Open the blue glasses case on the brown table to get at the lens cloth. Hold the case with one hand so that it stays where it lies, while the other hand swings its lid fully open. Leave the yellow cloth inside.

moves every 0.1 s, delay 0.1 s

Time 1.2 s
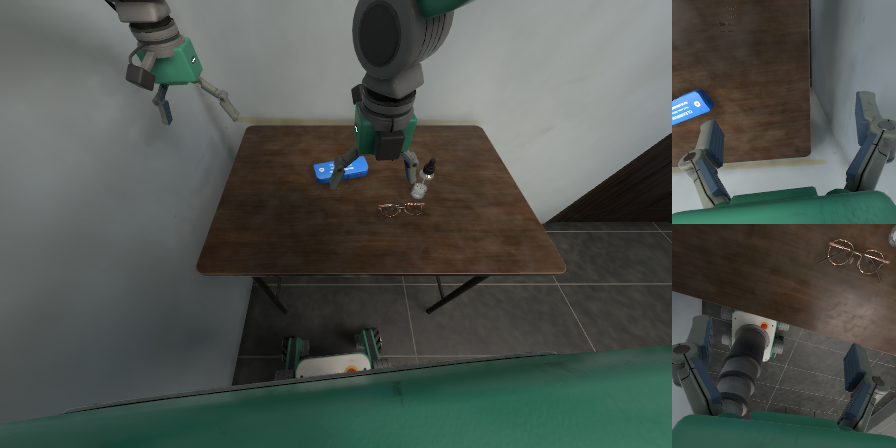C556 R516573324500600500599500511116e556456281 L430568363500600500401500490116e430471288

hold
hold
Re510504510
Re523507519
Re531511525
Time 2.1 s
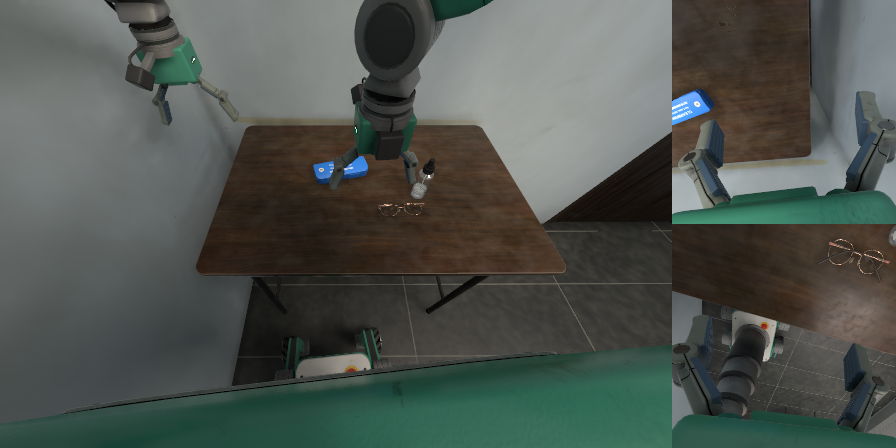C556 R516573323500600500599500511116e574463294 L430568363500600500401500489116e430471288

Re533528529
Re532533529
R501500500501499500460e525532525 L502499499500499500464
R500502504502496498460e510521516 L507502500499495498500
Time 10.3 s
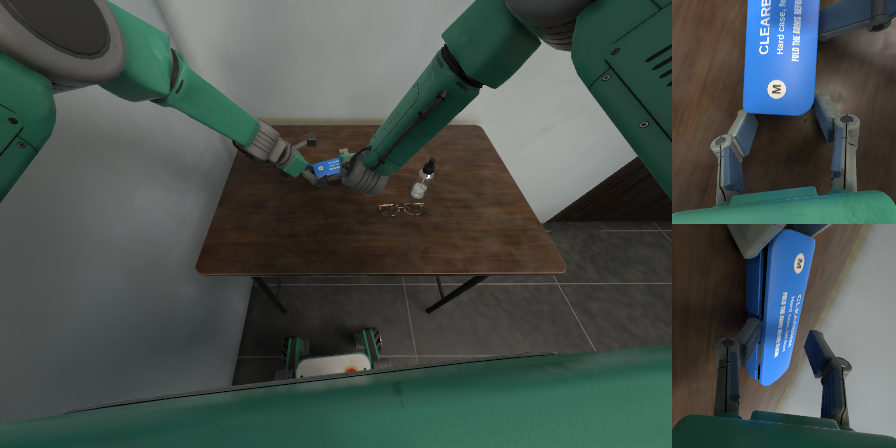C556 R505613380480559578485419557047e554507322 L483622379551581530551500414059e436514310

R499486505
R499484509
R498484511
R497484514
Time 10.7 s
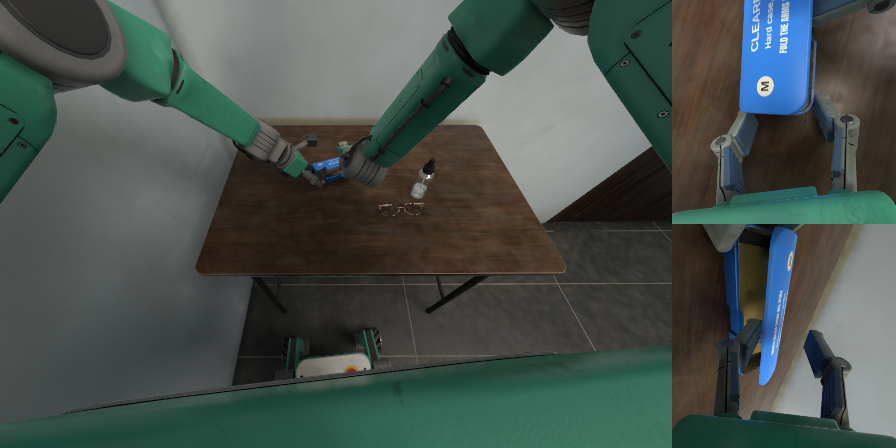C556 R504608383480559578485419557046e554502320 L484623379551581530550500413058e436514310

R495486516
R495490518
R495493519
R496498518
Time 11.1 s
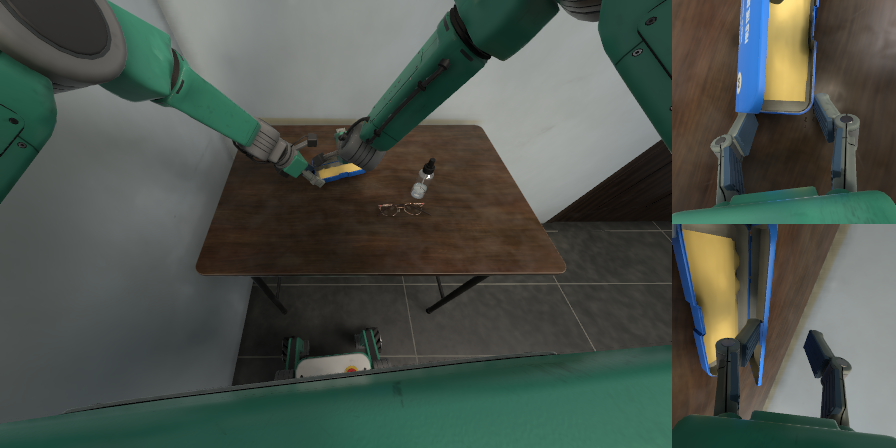C556 R502603391480559578485419557046e553502320 L484623379551581530550501413058e436514310

R496500516
R496503512
R497502510
R498503507
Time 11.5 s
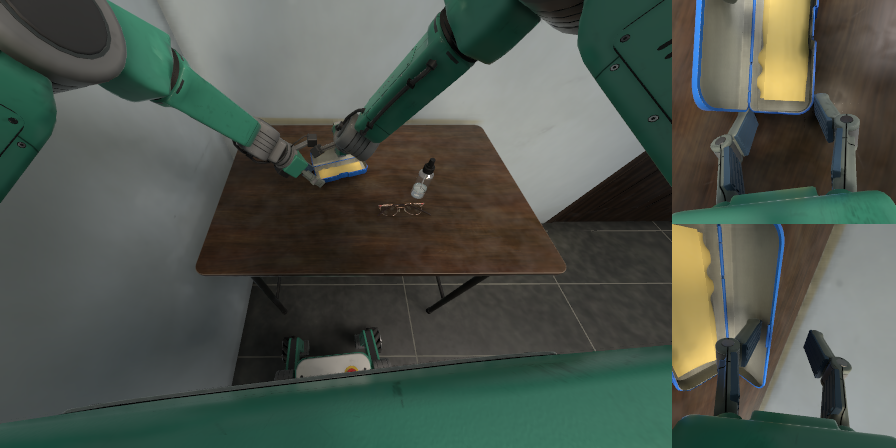C556 R500604397480559578485419557046e551505320 L484623379551581530550501413058e436514310

R499502506
R499501503
hold
hold
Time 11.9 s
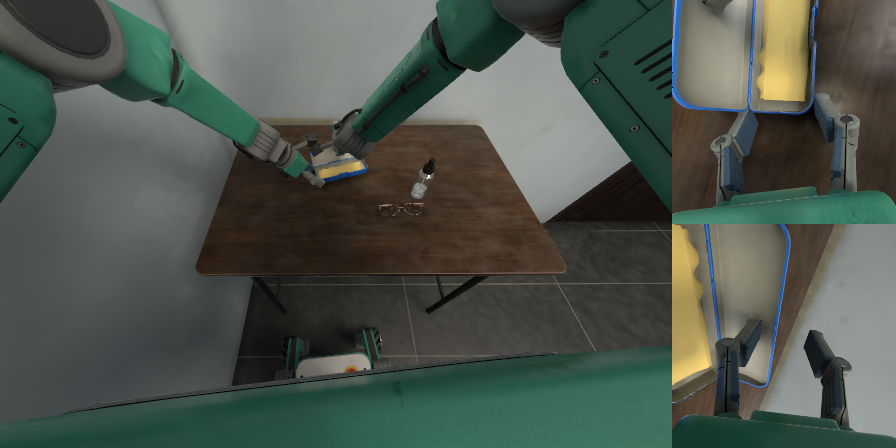C556 R500605399480559578485419557046e550507321 L484623379551581530550500414058e436514310

R501494496
R502489492 L500500498500501500525
R504481486e503483495
R506476482e503476492
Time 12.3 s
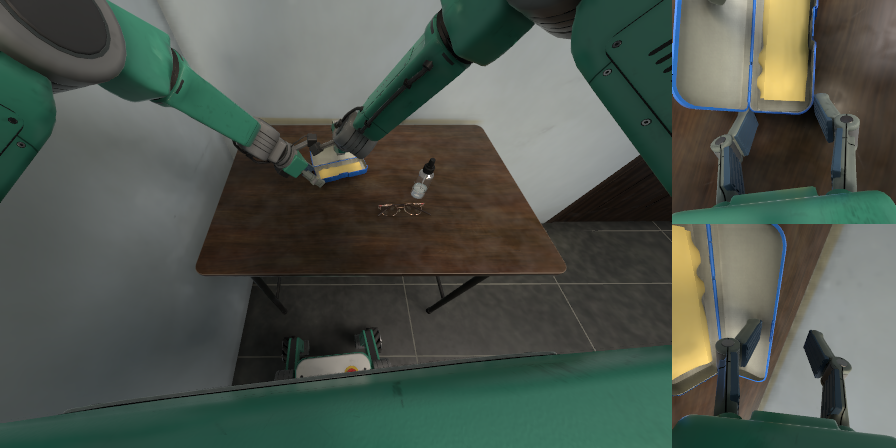C556 R500603397480559578485419557046e551505320 L484623379551581530550500413058e436514310

R509471479e507472490
R514469477e513469488 L499499498
R521468479e519469488 L496497497
R527470482e524472488 L491494494
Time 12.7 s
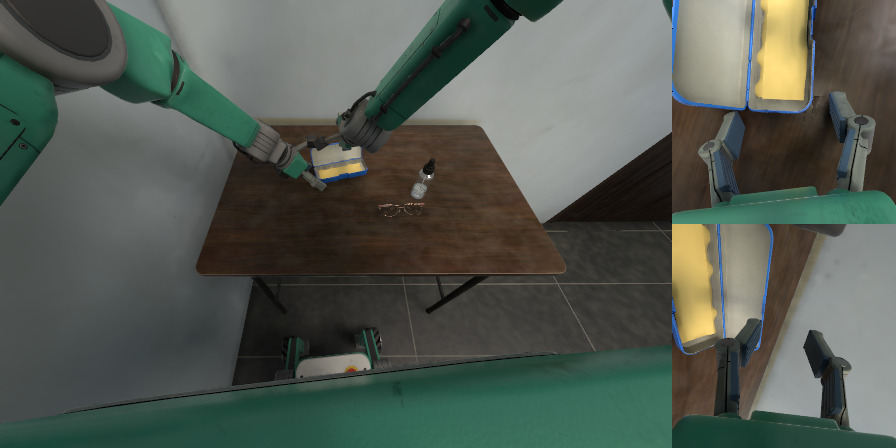C556 R505592389480559578485419557046e554493316 L483623378551581529550500413084e436514310

R531474486e528476489 L485490491
R533477489e530480490 L480485488
R531481493e528485492 L478476487
R527486495e524490494 L478470486
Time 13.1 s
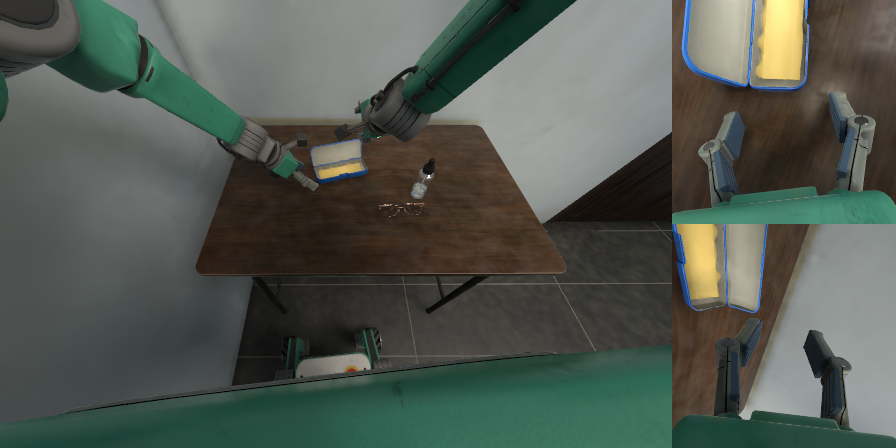C556 R517581384480559578485419557046e566481311 L477619374551581530550500413084e430509309

R520490497e517494496 L479466488
R513493498e511497498 L482466489
R506495498e504499500 L487472492
Re500501501 L492479494
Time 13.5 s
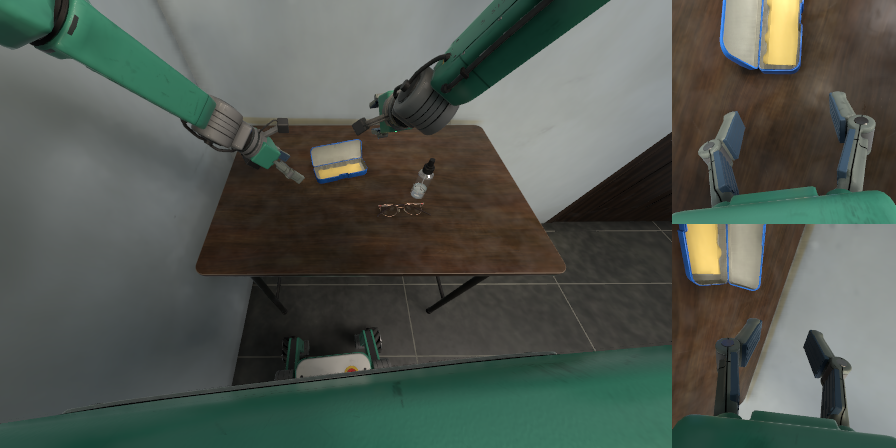C556 R525578383480559578485419557046e574478308 L469606370551581530550501413084e422497305

L496488497
L498495498
hold
hold
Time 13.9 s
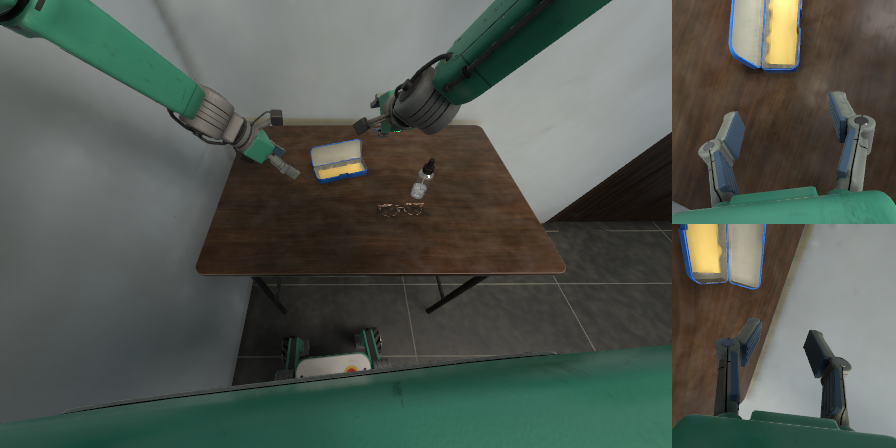C556 R525578383480559578485419557046e574477308 L468602369551581529550500413084e422492302

hold
hold
R500499499
hold
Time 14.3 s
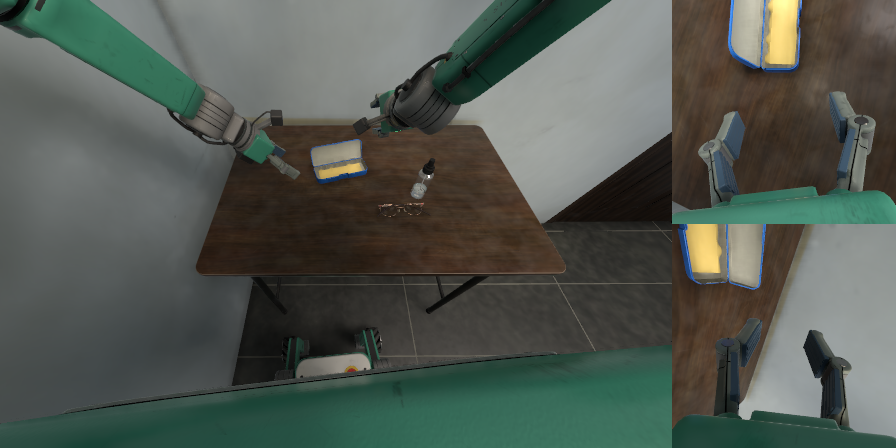C556 R525578383480559578485419557046e574477308 L468602369551581529550500413084e422492302

hold
hold
hold
hold
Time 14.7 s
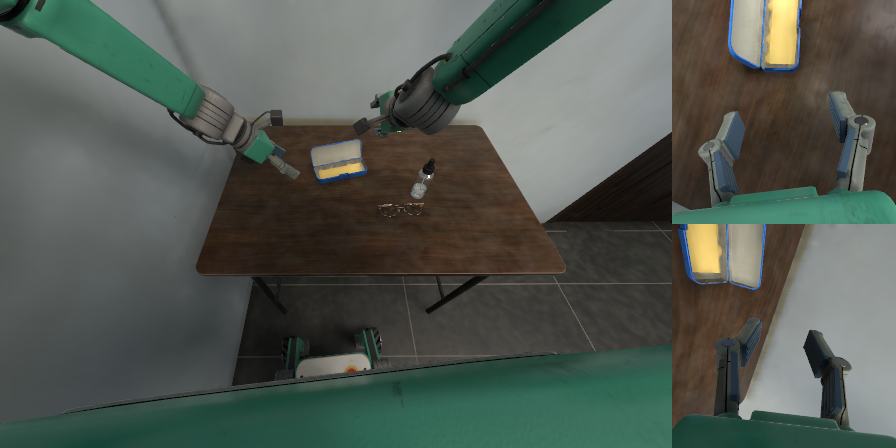C556 R525578383480559578485419557046e574477308 L468602369551581529550500413084e422492302

done
